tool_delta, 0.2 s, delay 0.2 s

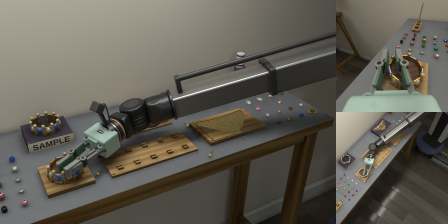R -228 533 679, -62 14 -77, -78 -3 62, 15. Base. Camera 1447, 0 50 87, 100 0 0

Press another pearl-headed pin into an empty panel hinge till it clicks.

R502447418531468487503 B500500500
